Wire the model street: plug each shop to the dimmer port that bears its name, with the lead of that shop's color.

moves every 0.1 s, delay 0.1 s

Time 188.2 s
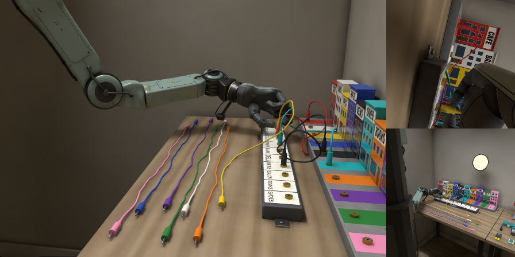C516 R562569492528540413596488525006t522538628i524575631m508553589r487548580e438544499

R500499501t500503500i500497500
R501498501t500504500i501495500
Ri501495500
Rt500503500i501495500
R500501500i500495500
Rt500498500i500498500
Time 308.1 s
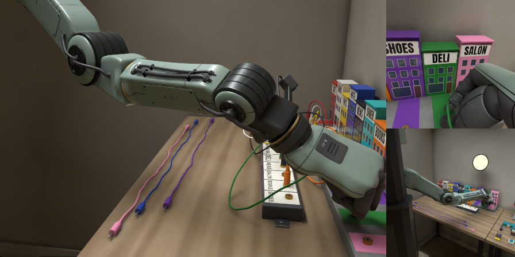C516 R566569379537585537576496435000t520543649i523567650m508554575r487552568e455517429

R500504501
R500503501
hold
hold
R500502500t503526490i504476489m500500501r500499501
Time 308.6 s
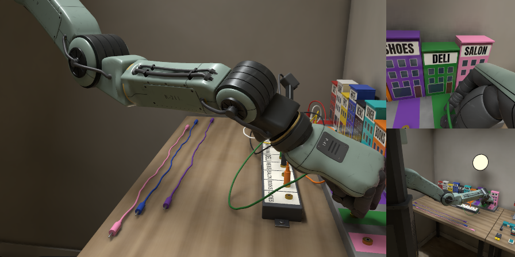C516 R566569379536585538576497435000t519543649i523567650m508554575r487552568e455518429

R499499499t502513495i501489495m500498504r500498505
R496493495t501499499i500503499m500498507r500499506
R492485492t501493500i499508500m500499512r500497509
R488472494498498500500t500492500i499508500r500498508
R486467502496495502500t500494501i499507501
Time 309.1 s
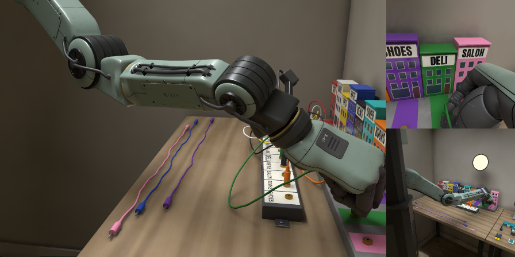C516 R565566378536586537576497435000t520542648i522570649m508552583r487550574e454518429

R487470518493493504500i500502500m499500502
R489475533492491505500
R490480542491490506500m500500501
R490484546491490506500
R492491536494492504500
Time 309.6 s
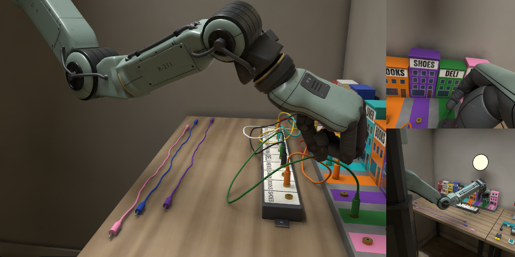C516 R558551389525592529584494447009t519536649i521576650m508552589r487548580e451525436

R496498516t500501500
R499501503
hold
hold
Rt500498500i499503501
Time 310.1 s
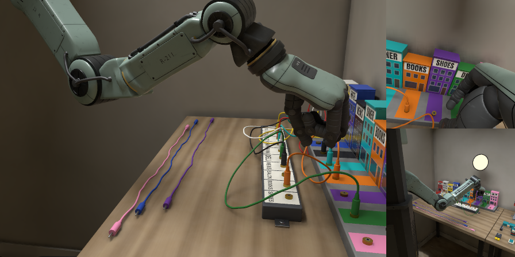C516 R556549398520595526588494453008t520537649i521576650m508552590r487548580e450529440

Rt499487502i498516503
Rt499469502i498533502
Rt500458499i499540498
Rt501464497i500532496
hold
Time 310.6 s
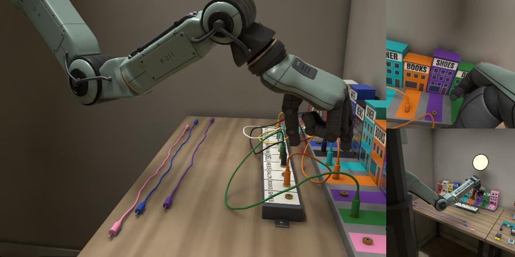C516 R556549398520595526588495453053t519508651i519608652m508552590r487548580e450528440

hold
hold
hold
hold
hold
R495502517t500506501i500498501
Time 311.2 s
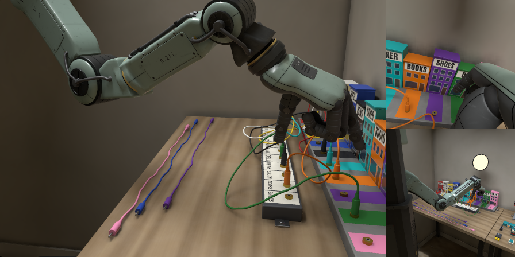C516 R556549398520595526588495453081t520487648i519623649m508552590r487548580e450528440

R491504534500499500500t500509501i500494501
R489505542500498500500t500511501i500491501
R488505543501498500500t500511500i500490500
R487506544501497501500t500511500i500491500
R487506545501497501500t500511500i500490500
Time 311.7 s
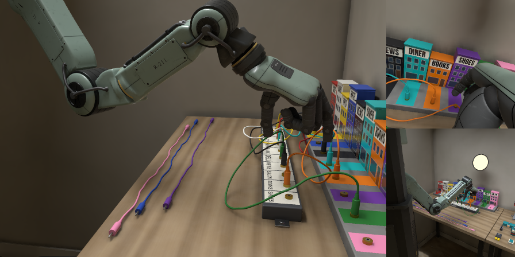C516 R550551418519594527589495455061t520502649i519611650m508552590r487548580e445537450

R487506546501497500500t500509497i500490497
R487506547501497500500t500510490i500489491
R487506547502497501500t501510484i501490486
R487506546502496501500t501508485i502491484
R487505545501496500500t501506489i502492489
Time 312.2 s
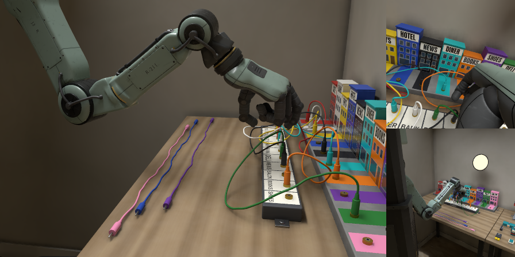C516 R543554444517594529591496459034t521519636i520593638m508552590r487548580e436545463

R487505546501497500500t501507495i502491495
R487506546501497500500t501509498i501490499
R488506546502496500500t501509499i502490500
R488505546502496500500i501495500
R487506545501497501500t500504500i500496500
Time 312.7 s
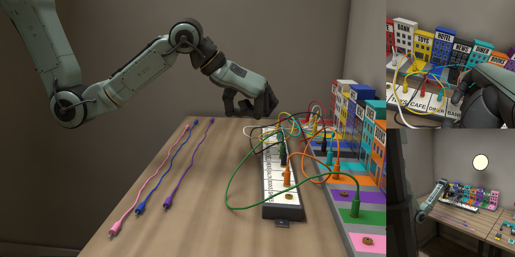C516 R536557470516594532594496465015t522531629i523579631m508552590r487548580e426550473

R487506545501497501500t500501500i500499500
R487506546501497500500t500503498i501491497m500500498r500500498
R487506546502497500500t500498500i500499500m499500500r499500500
R487506545502496500500t500501500r500500501
R487507545501496500500t500502501m500500501r500500501
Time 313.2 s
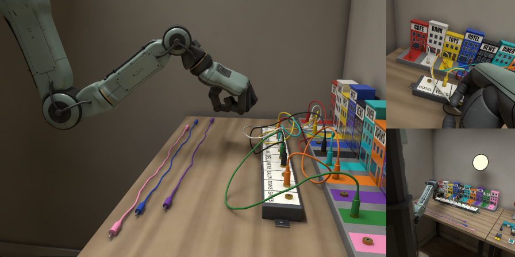C516 R529561495514593534595497470010t522534628i524573630m508552589r486548579e418553480

R487507546501497500500
R487508546502497500500i500501500
R487508545502497500500
R487510545501497500500
R487511544501497500500
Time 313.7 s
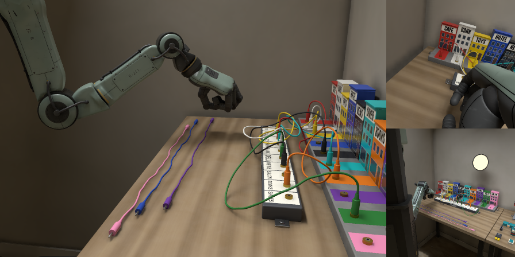C516 R522565521512593536597497476009t522536629i524576631m508552590r487548580e411554485

R488514541
R489517538501498500500
R491521532
R493522525
R496514513501499500500
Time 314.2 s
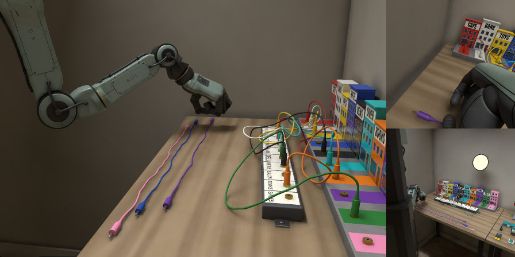C516 R517575542511592537598497479009t522536629i524576631m508552590r487548580e408555488

R498505504
hold
hold
R503503509
R506507518
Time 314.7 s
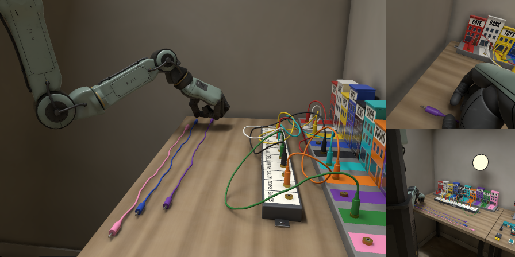C516 R516577545511592538598497480009t522536629i524576631m508552590r487548580e407555488

R505509517
R503511511
R501512506
R500511502
R500507500
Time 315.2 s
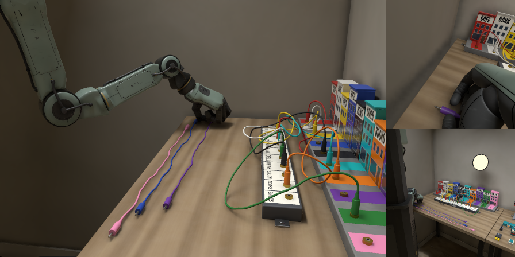C516 R518583552510592538598497480009t522536629i524576631m508552590r487548580e410554490

hold
R500504500
hold
Rt499500501i500498500
Rt499504501i500495500
hold
Ri500495500
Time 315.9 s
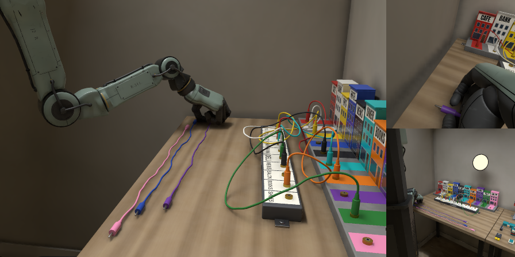C516 R518583552511592538598497480007t523537628i524574631m508552590r487548580e409554490

Ri500495500
Ri500495500
Rt499502501i501495500
Rt499503501i500499500
Rt499501499i500498498
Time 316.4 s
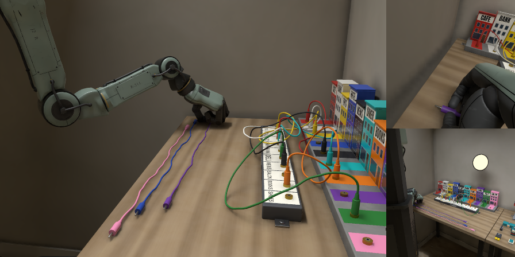C516 R518583552511592538598497480001t523540628i524568631m508552589r487548580e409554490

Rt500504498i501495497m500500497r500500497
Rt500507496i502492495m500500496r500500496
hold
R500501499t500508497i501492496m500500496r500500496
R500494499t500508498i501493497m500500496
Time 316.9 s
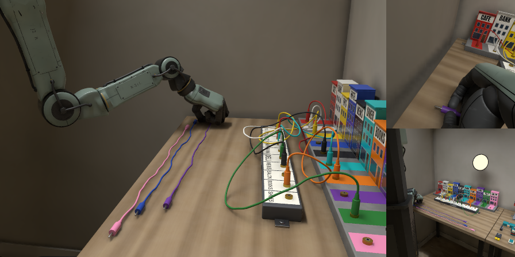C516 R518584552511592538598497480000t523541627i525566630m508552586r487548576e409554490

R501484496m500500496r500500497
R502471487496500500500t501505498i501495498m500500496r500501497
R503464476491499500500t500503499i500497499m500500496r500501497
R505464462488498499500m500500496r500501497
R507468450486497499500t501504498i501495498m500501497r500501497
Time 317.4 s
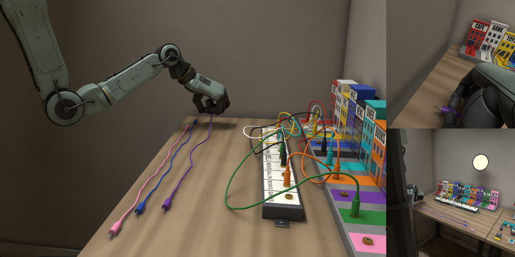C516 R519573545511594532598496480000t523542628i525566631m508553580r487549571e412554491

R508474442484497500500t501505498i501494497m500501498
R508480439482497500500t501506497r500501498
R509484438482497499500t501507497i501493496m500501499r500502499
R509487438481497499500t501508496
R508489438481497499500
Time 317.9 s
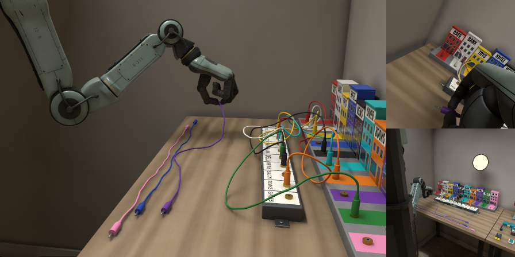C516 R522560513511599504599489488000t523542628i525566631m508554576r486551568e417553488

R508490437480497499500t501510496i502491496
R508491437480497499500
R508492437480497499500
R508493438480496498500
R508493438480496498500
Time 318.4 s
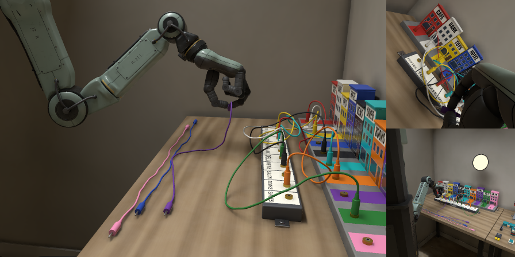C516 R527554477513594469599486499000t523542629i525566632m508554576r486552567e419553483

R508494437480497499500
R508495437480497498500
R508496437480497498500
R508496436480497498500
R508497436481497498500
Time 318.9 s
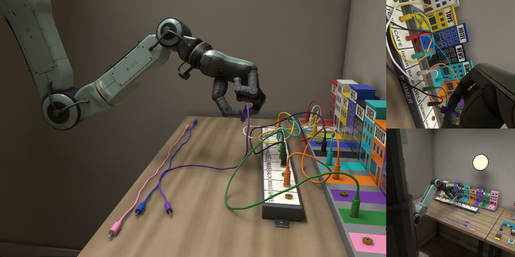C516 R531550441518577438598486511000t523542629i526566632m508554576r486552568e418553478

R508498437481496499500
R509501436482496499500
R512505439483497498500
R520516450484498498500
R527529463486498498500
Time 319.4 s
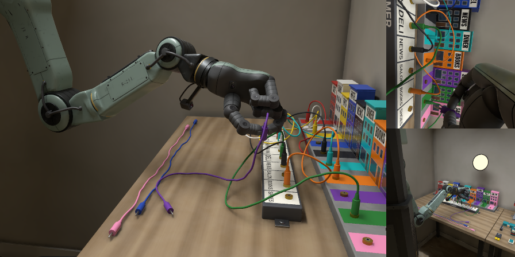C516 R536549405524552418597490522000t523542629i526566632m508554576r486552568e420552471

R521536480491498499500
R511535493496498499500
R504523500i501490494
hold
hold
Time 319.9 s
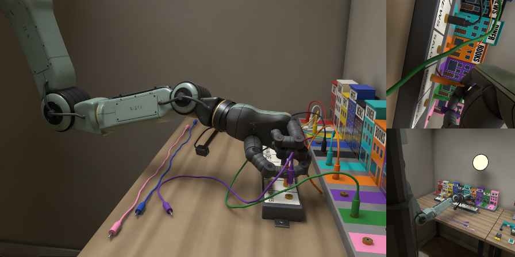C516 R545564393526539412596492525000t523542629i525566632m508554576r486552568e423551468

Rt500507497i502492496
Rt500505498i501494497
hold
hold
Rm500499501r500499501
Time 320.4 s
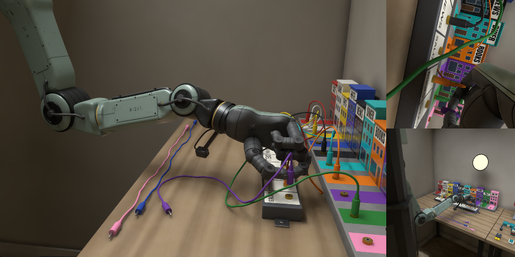C516 R545564394527539412596492526000t523542629i525566632m508554576r486552568e422551468

hold
hold
hold
hold
hold
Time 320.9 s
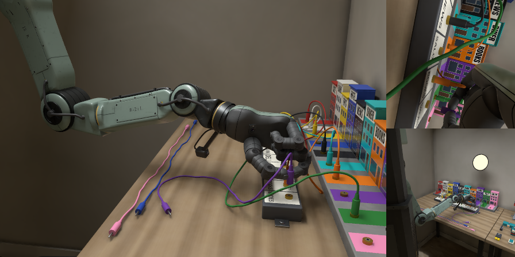C516 R545564394527539412596492526000t523542629i525566632m508553577r487551568e422551468

R500503501497500502500t500507497i501492496
R501505502496500503500t501509496i502491495
R501505501r500501499
R500504500499500500500m500501499
R499504500
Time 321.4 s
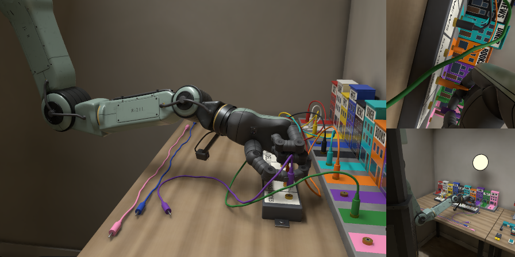C516 R545566394526537411596496526000t523542629i525566632m508553577r486551568e423551469

R500504500
R500503500
R500502500
R500502500
Rt501510495i502490494
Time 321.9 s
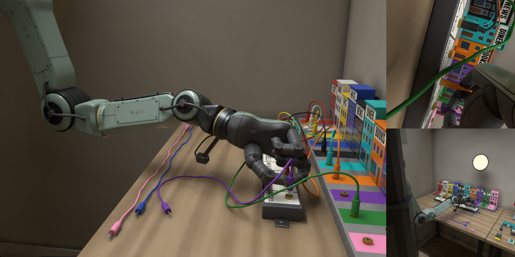C516 R545567394526537411596495526000t523542629i525566632m508554576r486552568e422551469

Rt501512494i502488493
Rt501514493i502486491
Rt502515492i502485490
R499502500t502519489i503481487
R499505500500500499500t503524485i504477483
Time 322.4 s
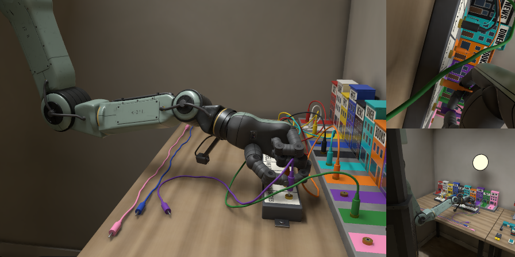C516 R545568394526537411596495526000t522542629i526566632m508554576r486552568e422551469

R499509500501500497500t504525485i505476483
R500511500
R500513500
R500514500
R500515500
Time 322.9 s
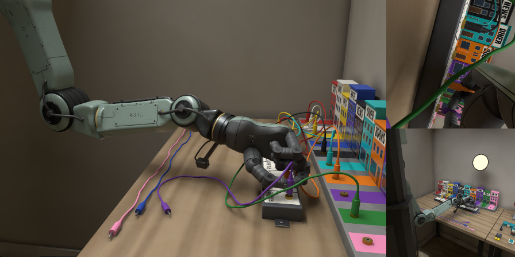C516 R545569394527536411596492526000t521543629i525565632m508554576r486552567e422551469

R500514500
hold
R499509500
R499507500
hold
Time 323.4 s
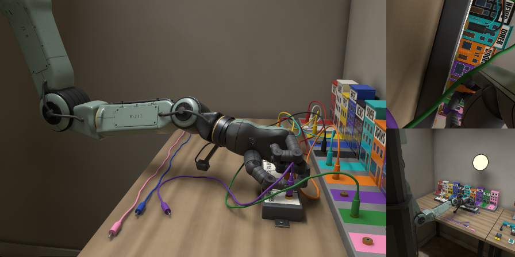C516 R545570394527536411596492526000t519543629i525565632m508554576r486552567e422551469

hold
R500504500
R500502500500500500500
R500505500
R500509500
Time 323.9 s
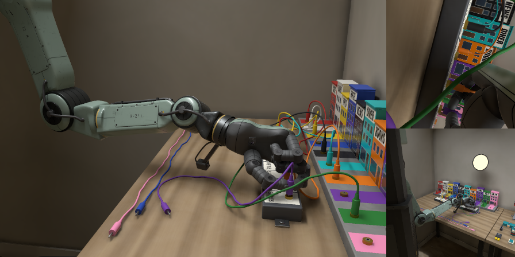C516 R545570394527537411596492526000t519543629i525565632m508554576r486552567e422551469

R499512500
R500516500
R500517500
hold
hold
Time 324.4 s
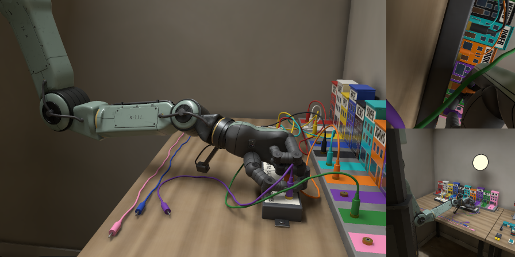C516 R545571394527536411596491526000t518543629i525565632m508555576r486552567e422551469

R500513499
R500512499
R500508499
R500506500
hold
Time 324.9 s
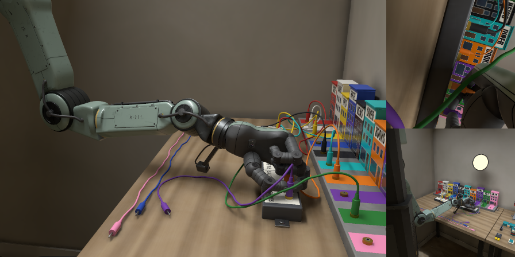C516 R545571394527537411596491526000t519543629i525565632m508555576r486552567e422551469

hold
R500504500t507523487i505478484m500499501r500499501
R500500501t505512493i502491491m500498504r500498505
R498494506t504499499i500505497m500498511r500499506
R495487511500500500500t503494500i499511498m500499510r500497509
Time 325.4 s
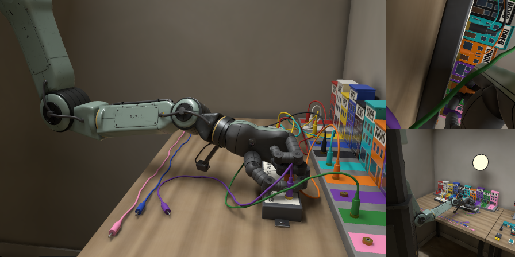C516 R545571394526537411596492525000t520543629i525566631m508553579r487550571e422551469

R490474515505501500500t502493500i499511499m500500508r500498508
R483467515510503501500i499507501
R472471507514505502500t500498500m500500502
R465479500516505502500
R476488498510503501500i500499500
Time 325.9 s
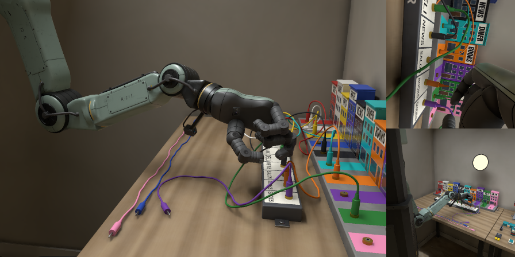C516 R535558400522552417598490519009t523536628i523577630m508552589r487548580e418553471

R491496499
hold
hold
Ri500500501
Rt500497505i498505507
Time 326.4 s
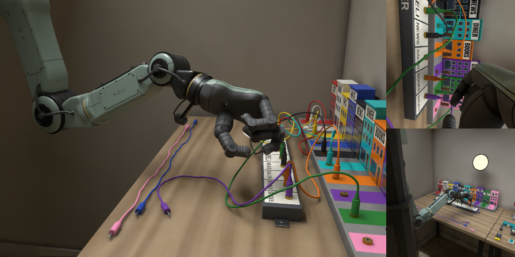C516 R530557400520557420598490517009t522536628i524576630m508552589r487548580e416553471

Rt500484516i496520517
Rt500469520i496537518
Rt499462514i498537510
R500500500501500500500t498468504i501526500
Rt498482499i501511498
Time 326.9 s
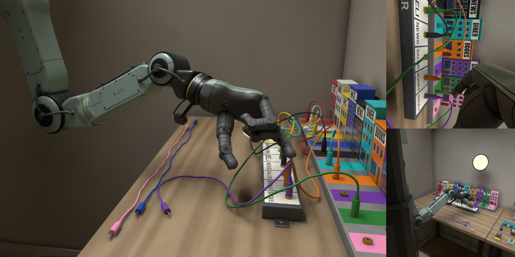C516 R530557400520557420598490517066t522500650i519618650m508552589r487548580e416553471

R500499500500500500500t498492498
Rt499497499
R499500500t500502501i500497501
R494501500t500506501i500493501
R489501500500499500500t500510501i500490501
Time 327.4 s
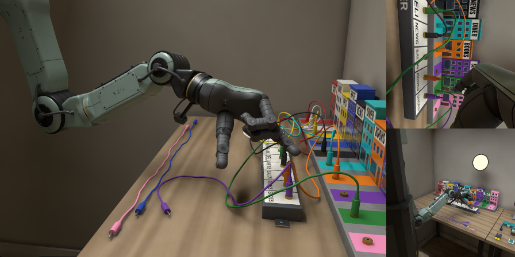C516 R530557400520557420598489517079t520489648i520622649m508552589r487548580e416553471

R487501499t500511500i500490500
R486502499499499500500i500490500
R487502500t500506499i500490500
R487501500t499504499i499490500
R486501499500499500500t499507500i499490500
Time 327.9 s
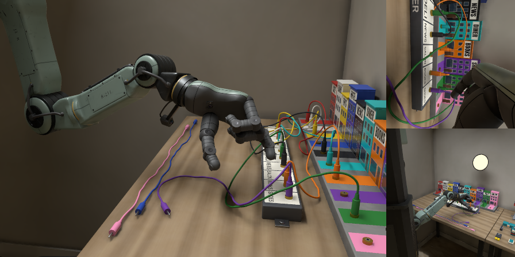C516 R523557400521557420598490519057t520502649i520605650m508552589r487548580e410554473

R486502499t500509500i500489500
R485502499499499501500t500510500i500489500
R484501499499498501500t500510500i500489500
R483501500499498500500t500510500i501489500
R484502500499498500500t500510500i501489500
